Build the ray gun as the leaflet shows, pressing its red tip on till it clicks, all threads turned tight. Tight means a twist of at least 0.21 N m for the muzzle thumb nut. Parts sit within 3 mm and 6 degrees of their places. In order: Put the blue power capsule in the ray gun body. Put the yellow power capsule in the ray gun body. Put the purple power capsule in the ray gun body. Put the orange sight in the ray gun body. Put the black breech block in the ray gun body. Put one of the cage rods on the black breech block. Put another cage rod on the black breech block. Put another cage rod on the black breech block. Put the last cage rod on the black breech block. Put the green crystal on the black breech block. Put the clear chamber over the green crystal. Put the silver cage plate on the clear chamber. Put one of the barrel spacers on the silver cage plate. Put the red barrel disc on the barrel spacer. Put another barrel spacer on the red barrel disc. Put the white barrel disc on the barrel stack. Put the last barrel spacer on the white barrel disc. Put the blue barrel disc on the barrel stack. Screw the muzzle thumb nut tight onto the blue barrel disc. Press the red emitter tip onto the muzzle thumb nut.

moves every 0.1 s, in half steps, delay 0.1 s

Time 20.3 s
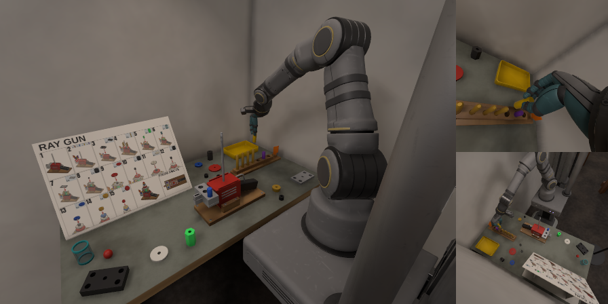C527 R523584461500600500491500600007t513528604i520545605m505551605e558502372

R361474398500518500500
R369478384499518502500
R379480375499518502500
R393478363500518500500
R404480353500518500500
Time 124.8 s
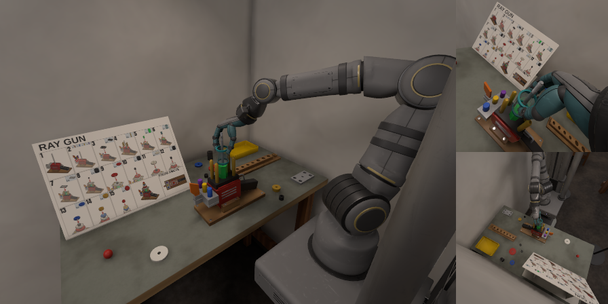C527 R494572397479595477427500568031t513516604i520560606m506559605e591520350

R498514504
R498512504497500501500
R499512502
R499510502
R501510503
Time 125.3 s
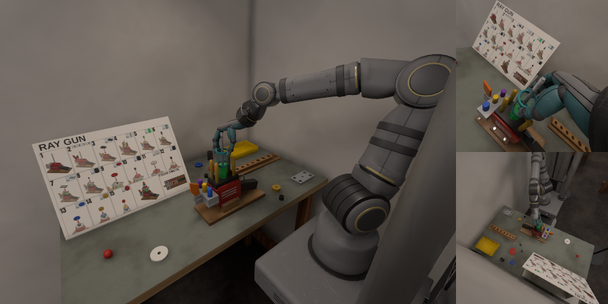C527 R494575397478595476427501568031t513516604i520560606m506559605e590520351

R502510501
hold
R500504500
hold
hold
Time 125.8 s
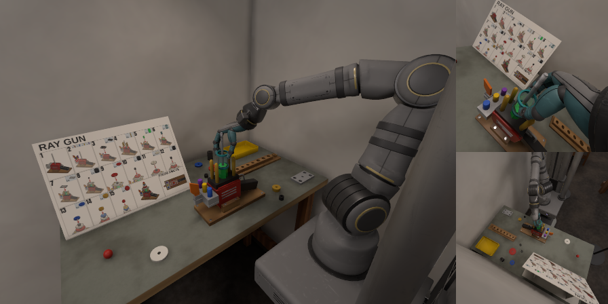C527 R494577397478594475427501568031t513516604i520560606m506559605e590520351

R499500502
R499502502
R499518502
R499536502
R499552502
R501556503499502502500t500513497i500493498m499495499
R501540503
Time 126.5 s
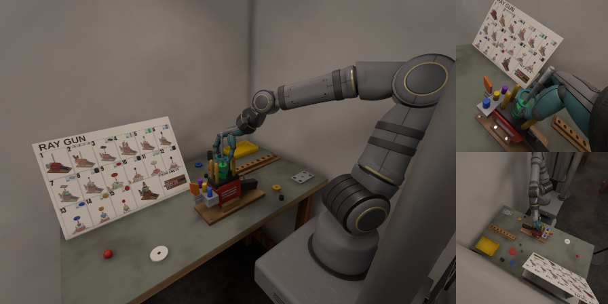C527 R494581397478594475427501568031t513516604i520560606m506559605e589519352

hold
hold
R500502500
hold
hold
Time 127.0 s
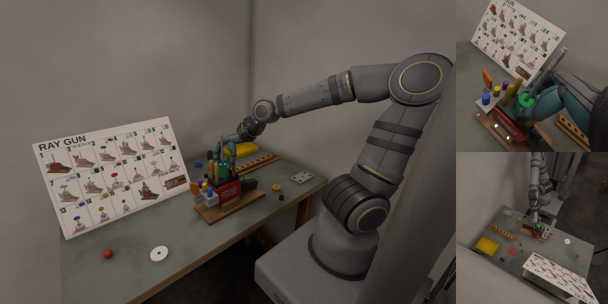C527 R494586397477594475427500569031t512517604i521560605m505560605e588519353

Rt501506499i499497499m500497499
R501500503500498500500t500499500i500499500m500499500
Ri500501500m500501500
R499496502500500500500t500499500i500502500m500502500
R499478502t500499500i500503500m500503500
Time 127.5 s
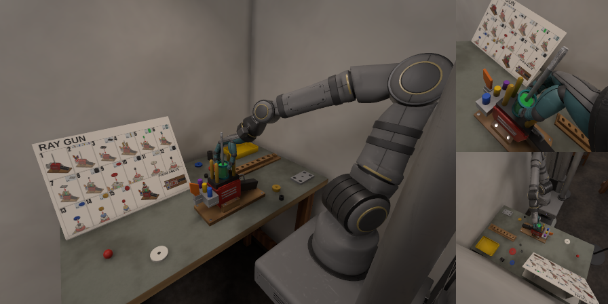C527 R494586397477594475427500568033t512515604i521561605m505560605e589519353

R502452505t500498500i500503500m500503500
R517418527503502499500t500492500i500508500m500509500
R535400552504502495500t501487500i499513500m500514500
R562430585508506492500t501484500i499516500m500517500e518508503
R586478610508506491500t501489500
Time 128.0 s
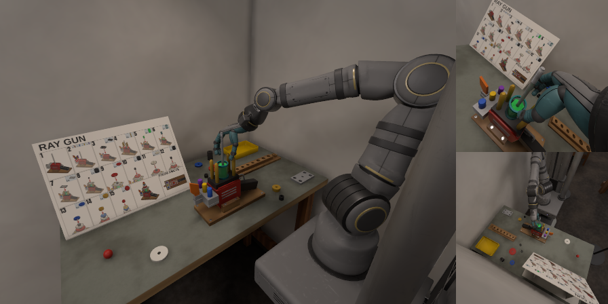C527 R496576400478595477428500569048t512508604i521569605m505569605e591520351

R603532620511508489500
R613562618511508489500
R620580605512508488500
R627586595512510488500
R634588583512510488500e535520515
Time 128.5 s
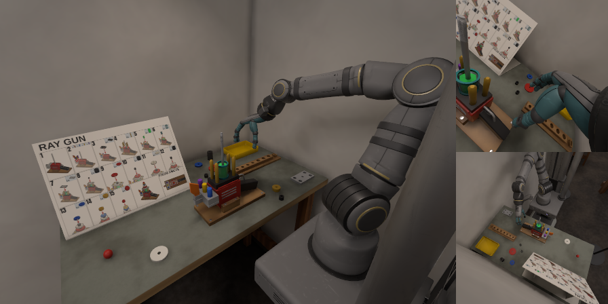C527 R515579422483597484431500572071t513497604i520581605m505581605e594522354

R640590570513510486500e543524512
R645590557513508486500e548528505
R650588546513508486500
R655586535510508487500
R657584523510508487500
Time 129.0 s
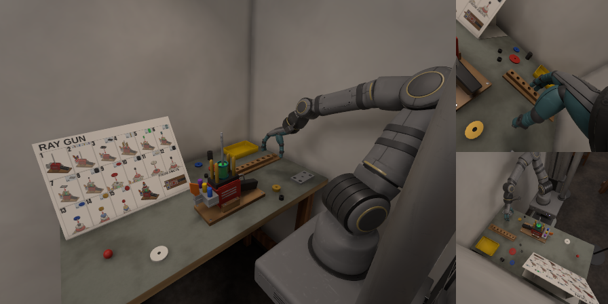C527 R543597436491599493435500576071t513497604i520581605m505581605e603527356

R656582512510508487500
R649580502510508487500
R616574499507506490500
R578566496503504493500
R538544499
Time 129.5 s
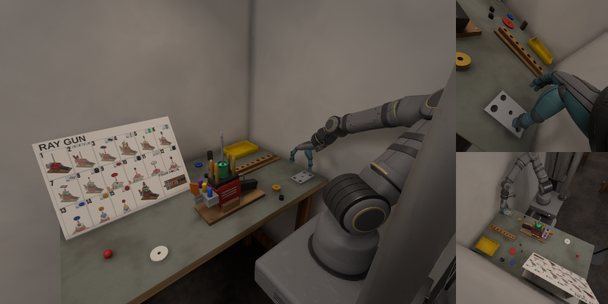C527 R574613439498600499440499580071t513497604i520581605m505581605e613534352

R513524499
hold
R500502500
hold
hold
R499516502t500506500i500495500m500495500
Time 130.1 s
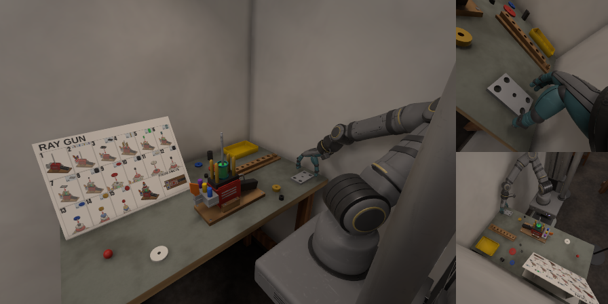C527 R579619439500600500440500580071t513497604i520581605m505581605e615536353

R497532503502502501500
R497538503t500506500i500495500m500495500
R497532503t500506500i500495500m500495500
R499520502t500506500i500495500m500495500
Rt500506500i500495500m500495500
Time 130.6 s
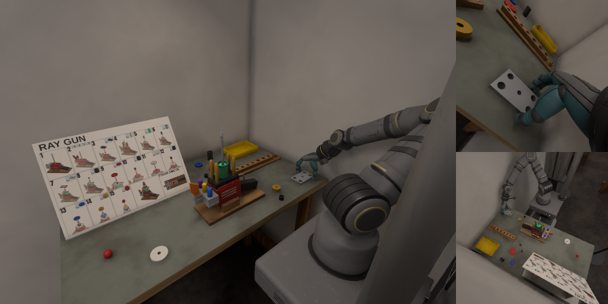C527 R579624439499600501441499581057t513505604i520574605m505575605e616537355

Rt500505500i500495500m500495500
Ri500495500m500495500
Rt500505500i500495500m500495500
Rt500501500i500501500m500495500
Ri500501500m500495500
Rm500498500
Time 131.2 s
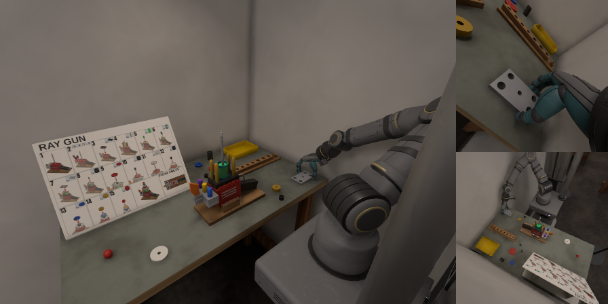C527 R578625439500600501441499581050t513506604i520569605m505569605e616538356

Rt500508500i500496500m500497500
Rt500516499i499492499m500494499
Rt501522498i499489499m500491498
Ri499491499
Rt501522497i499490499m500491498
hold
R499500502
R499494502
R497484503
R493468501
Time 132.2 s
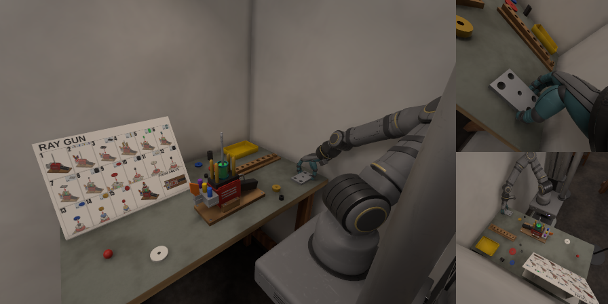C527 R579625439500600500441500581047t513508604i520567605m505568605e615538356

R480454502
R461444505
R439436507
R420430505
R403422502
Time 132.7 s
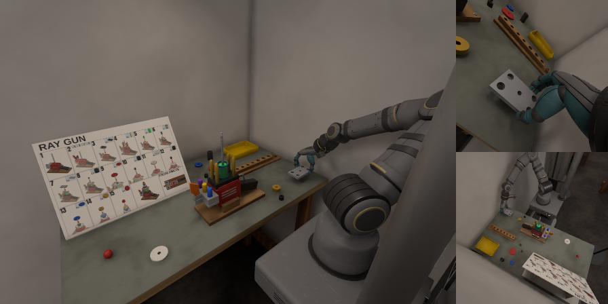C527 R574616440500600501441499581047t513508604i520568605m505568605e612533354

R392414500
R381406493
R376398484
R374392475500498500500
R373388466
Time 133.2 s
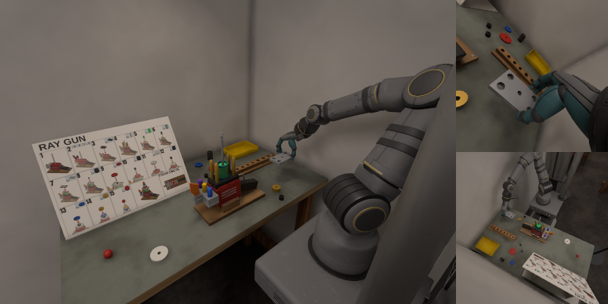C527 R553599439500600501441499581047t513508604i520568605m505568605e599524352

R376388458
R380388449e463484474
R384386440e474490478
R389386433497500501500e481492483
R393386424e482494486
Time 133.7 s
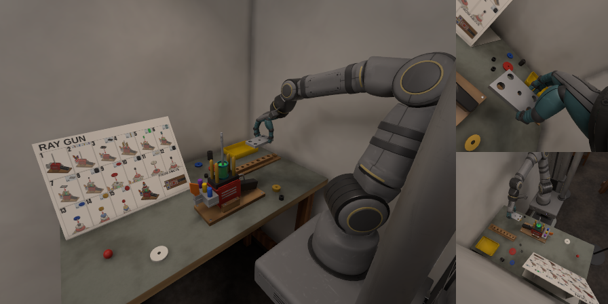C527 R528577431500600501440500580047t513508604i520568605m505568605e589518346

R399388416
R405390407
R411390402
R419414400
R429454402
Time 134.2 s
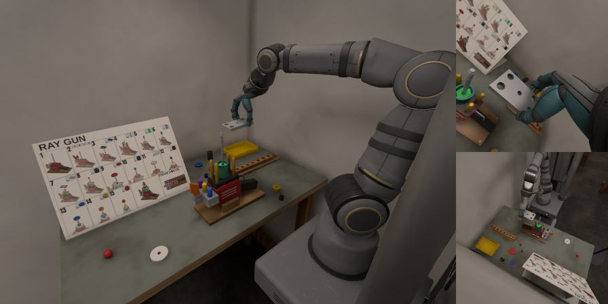C527 R508554414500600500441500581047t513508604i520568605m505568605e585517344

R445496420
R466524451
R485530479
R496524494
hold
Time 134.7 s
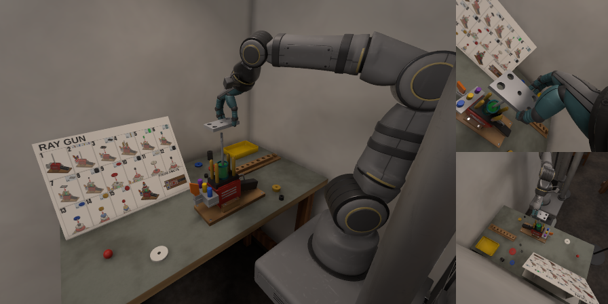C527 R498551400500600500441500580047t513508604i520568605m505568605e583517342

hold
hold
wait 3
R500504504497500501500
R499508506
R499514506495500502500
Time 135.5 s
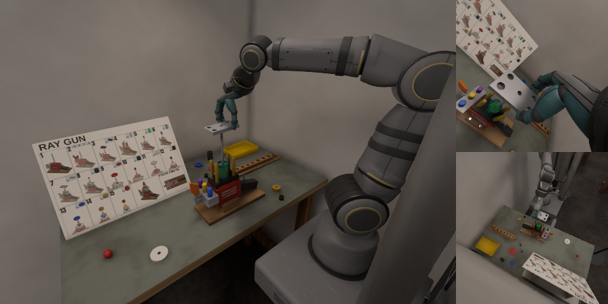C527 R498553399500600500441500580047t513508604i520568605m505568605e584517342

R499514506
R500514504
R501514503
R501514503
R499514502
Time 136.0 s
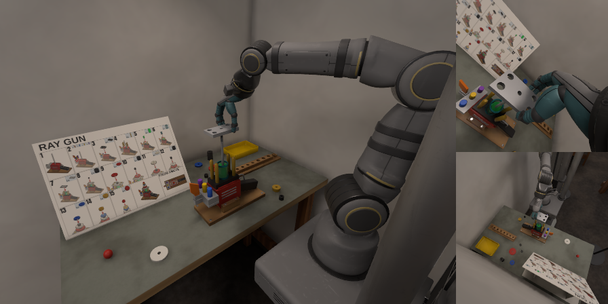C527 R498555400499600497440501580047t513508604i520568605m505568605e583517342

R499514502
R499514502
R500514500
R502514501
R501514503
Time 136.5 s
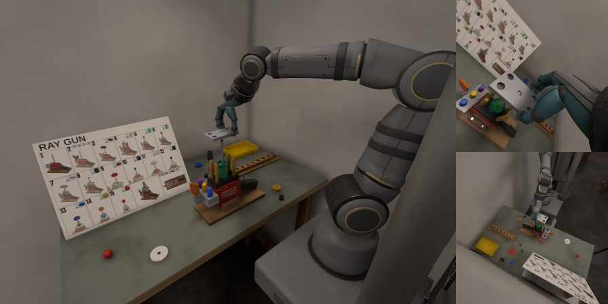C527 R498558400499600497441501580047t513508604i520568605m505568605e584517342

R501514503
R499514502
R499514502
R499514502e506500507
R499514502
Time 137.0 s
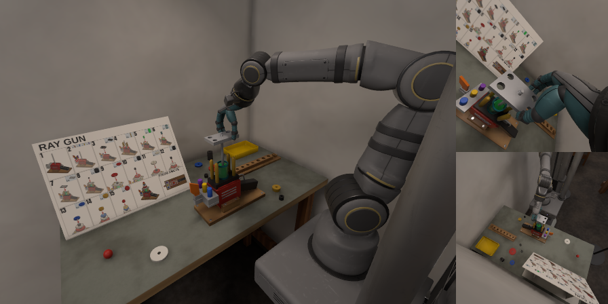C527 R498561400499600498441501580047t513508604i520568605m505568605e584517342

R500512500
R500510500
hold
R501502503
hold
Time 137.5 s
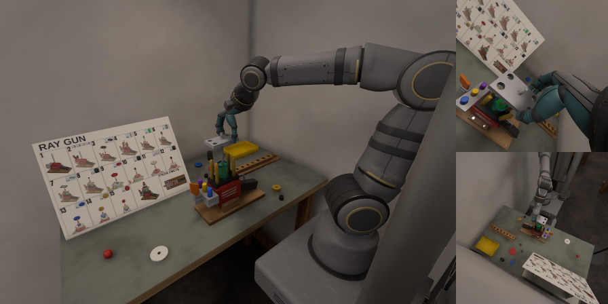C527 R498564400499600498440501580047t513508604i520568605m505568605e584517343

hold
hold
R499524502
R499550502
R500572500501500503500
R500574500
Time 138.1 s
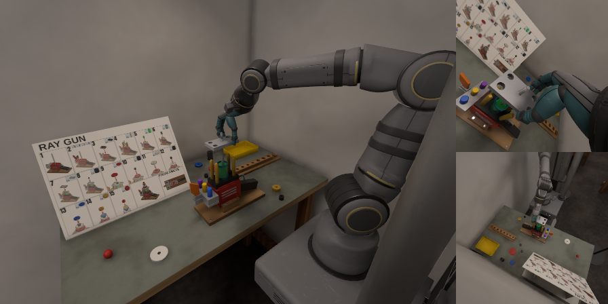C527 R498567400499600497441501580047t513508604i520568605m505568605e584517343

R500554500
R501530503
hold
hold
hold
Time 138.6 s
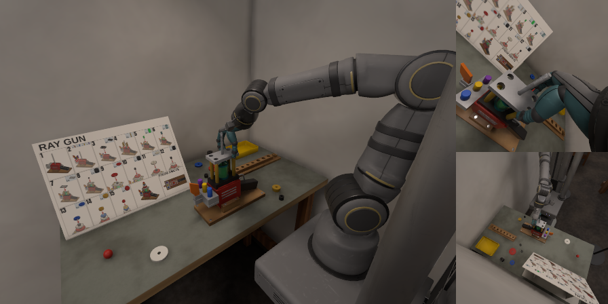C527 R498576400498600498440500580047t513508604i520568605m505568605e583517342

R500500500
hold
R500502500
R500506500498500499500
R499508502
R499510502
R499512502
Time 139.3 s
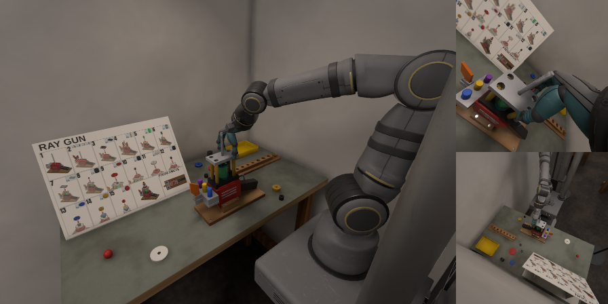C527 R498578400498600497440501580047t513508604i520568605m505568605e583517342

R500512500
R501512503
R501512503
R501512503
R500512500
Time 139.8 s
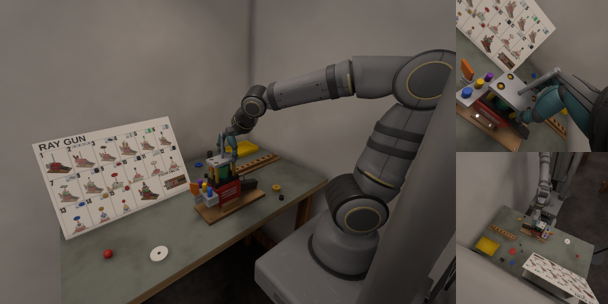C527 R498580400498600497440501580047t513508604i520568605m505568605e583516342

R500512500
R499510502
hold
hold
hold
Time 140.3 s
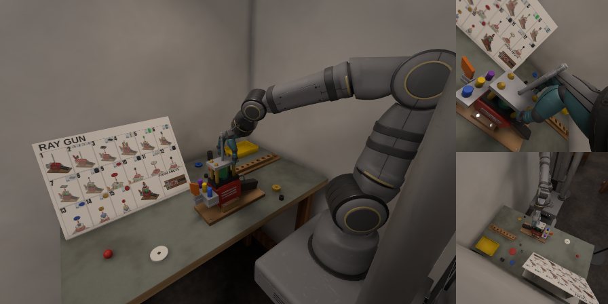C527 R498582400498600497440501580047t513508604i520568605m505568605e582516342

hold
Rt501511499i500495499m499495499
R500500500500498500500t500500501i500499500m500499500
Rt500499500i500501500m500501500
R502498501500500500500t500499500i500502500m500502500
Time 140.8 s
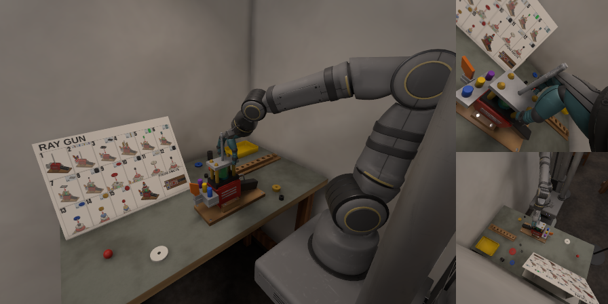C527 R498582400498600497440501580049t513506605i520568605m505568605e582516342

R501478503t500499500i500503500m500503500
R500452504t500498500i500503500m500503500
R491410516499500502500t500496500i500505500m500505500
R482388532496500505500t500498500
R463420567492500509500
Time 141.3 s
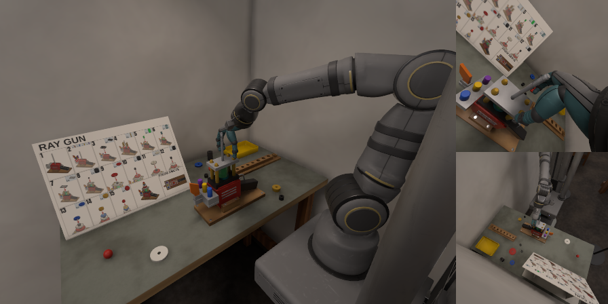C527 R497574401498600497440501580057t513504605i520573605m505573605e583516342

R445478598487500514500
R435546618488498519500
R433588622490500519500
R437610619491500520500
R441622618492502518500
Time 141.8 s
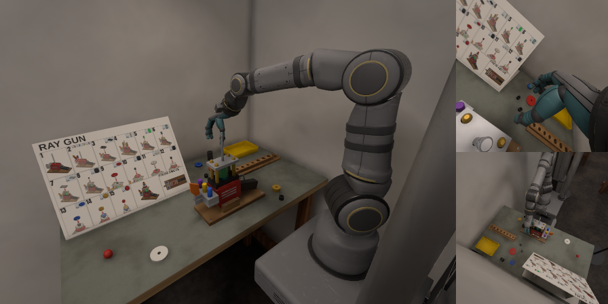C527 R486574419488599488439502579059t513503605i520575605m505575605e565515348

R445632614492502518500
R451644605493502517500
R460654585492502514500
R471658564493502512500
R483638540
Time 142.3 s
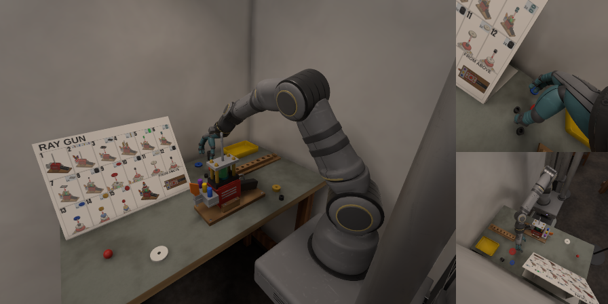C527 R475601439478596483439501579059t513503605i520575605m505575605e538525362

R493608521e476544551
R499564508e486526527
R501532503e493512510
Re498504504
hold
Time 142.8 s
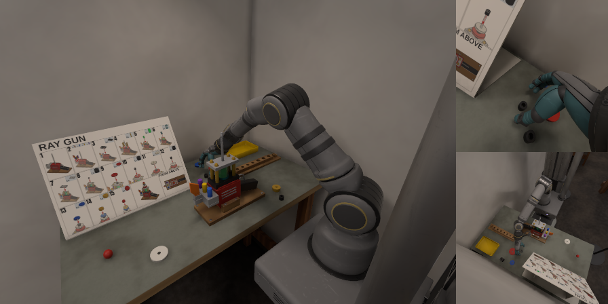C527 R473618443476595481440500580059t513503605i520575605m505575605e533534372

hold
R500506500t500502500i500497500m500497500
R500512500t500504500i500494500m500495500
R500518500
R500520500502500501500t500504500i500495500m501495500
R500518500t500504500i500495500m501495500
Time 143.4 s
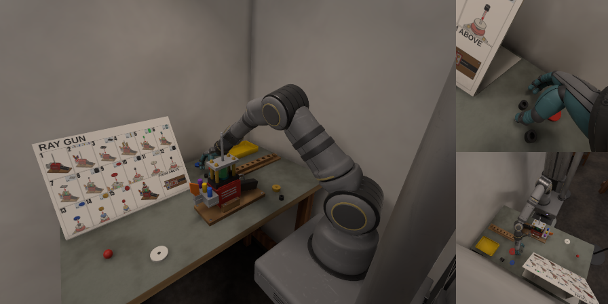C527 R473620443475595481440500580052t513506605i520570605m505571605e532534373

R502516501t500504500i500495500m500495500
R502514501499500502500t500504500i500495500m500495500
R502512501t500504500i500495500m500495500
R500510500t500504500i500495500m500495500
R500508500t500504500i500495500m500495500
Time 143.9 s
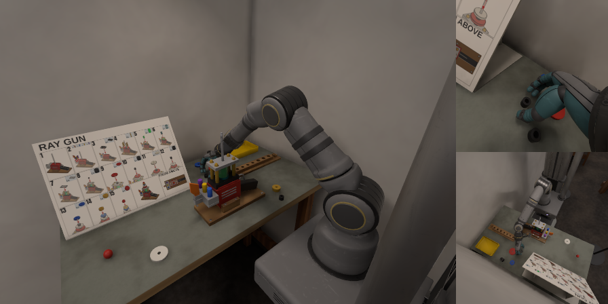C527 R473623443475595482440499580040t513511605i520563605m505564605e533535374

R500506500t500505500i500495500m500495500
R502506501t500505500i500495500m500495500
Rt500505500i500495500m500495500
Rt500505500i500495500m500495500
Rt500505500i500495500m500495500
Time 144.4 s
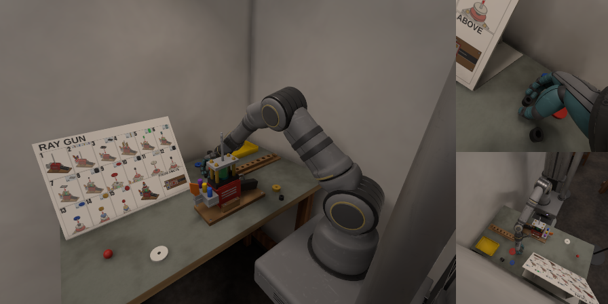C527 R473624442474595482440499580026t513517605i520556605m505556605e532536375

Rt500506500i500495500m500495500
R500500500t500506500i500495500m500495500
Rt500506500i500495500m500495500
Rt500504500i500495500m500495500
Rt500504499i500499500m500499500
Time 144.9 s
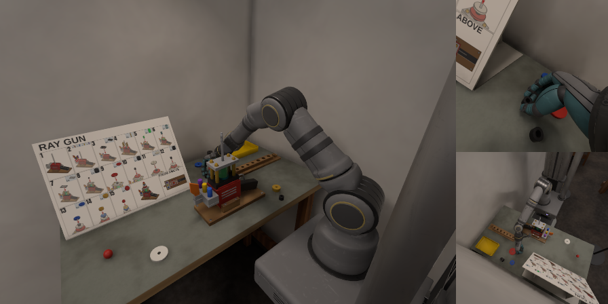C527 R473624442474595482440499580013t513524605i520549606m506550605e532536375

Rt500508497i499497498m500498498
Rt501513496i499496498m499497498
Ri499495498m499496498
Ri499494498m499495498
R502496501
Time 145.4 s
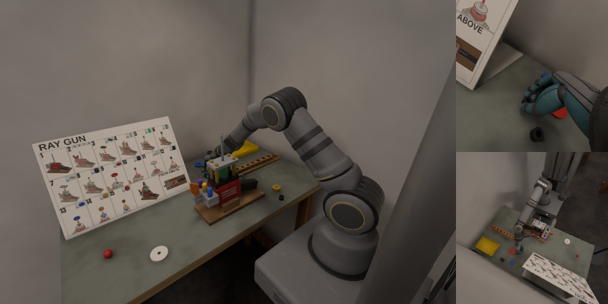C527 R473624442475595482440499580011t513526604i520549605m505550605e532536375

R502492501
R502478501
R500462500
R500440500
R501424498
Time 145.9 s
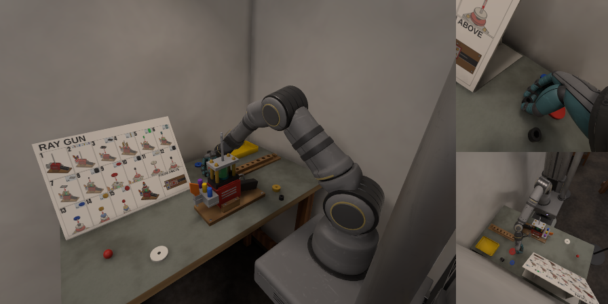C527 R473622442475595482440499580011t513526604i520549605m505550605e533535374

R503404493
R508388486
R513370475500498500500
R519356460500496500500
R526348444500492500500
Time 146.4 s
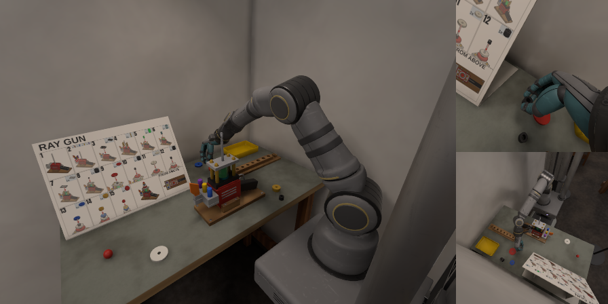C527 R474603441474595482440499580011t513526604i520549605m505550605e537528366

R535348428498492499500
R542354411498490499500
R550366397498488499500
R555376386498486499500
R559386377498484499500
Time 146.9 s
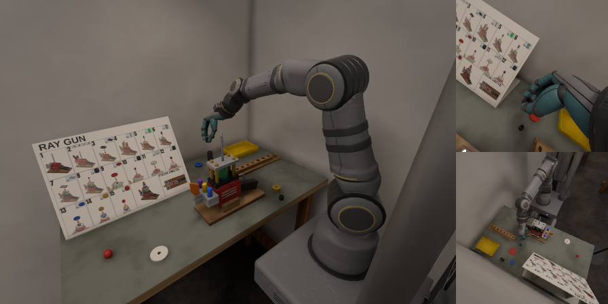C527 R480574426475595481436499576011t513526604i520548605m505550605e553517352

R557394376499486497500
R556402378499486497500e626506464
R547426398499488497500e600512473
R533464427
R519492456498494499500
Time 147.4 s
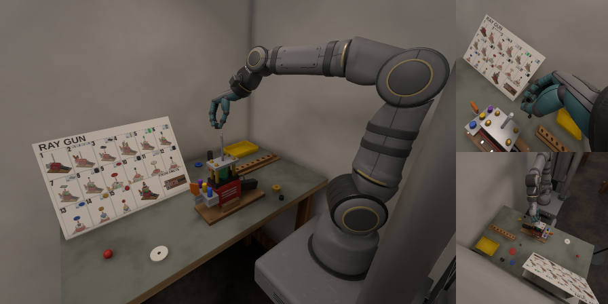C527 R491553402478595478429499570011t513526604i520548605m505550605e580516343

R509506480
R503504493
R500502500498498499500
hold
R499500502i498493498
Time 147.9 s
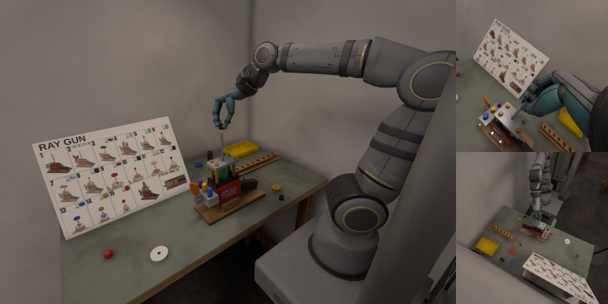C527 R494552396479595477427500568011t513526604i520548605m505550605e585517342

hold
R499504502504500500500
R497508501508500497500
R497512501510500498500
R497514501508500497500
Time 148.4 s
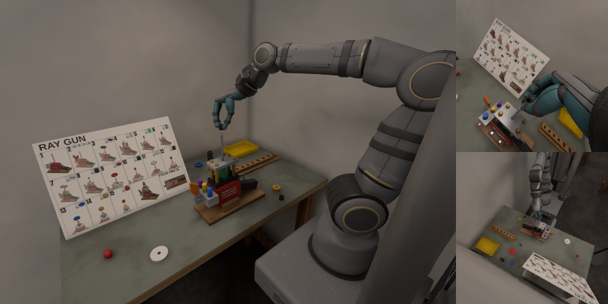C527 R494553396479595478427500568011t513526604i520548606m505549605e585517342

R499514502
R500514500
R501514503
R499514502
R501516503
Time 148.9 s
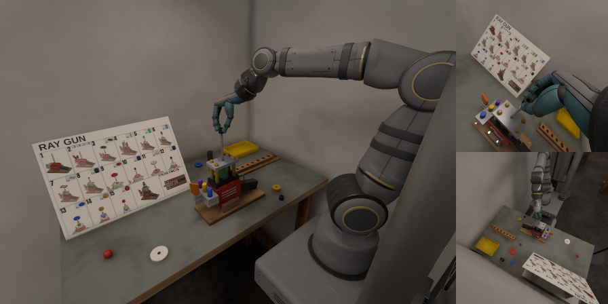C527 R493556396481596482427498568011t513526604i520548606m505549605e585517341

R499514502
R501514503
R499514502
R499514502
R500514500
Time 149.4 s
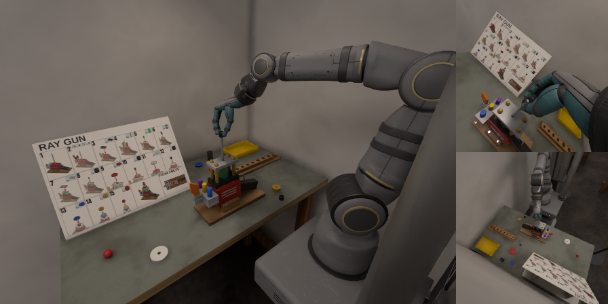C527 R493559397481596482427498568011t513526604i520548606m505549605e585517341

R502514501
R501514503
R501514503
R499514502
R499514502
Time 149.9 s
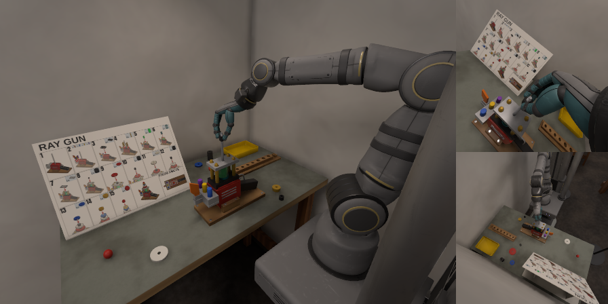C527 R493561397481596482427498568011t513526604i520548606m505549605e585517341

hold
hold
hold
hold
R500514500
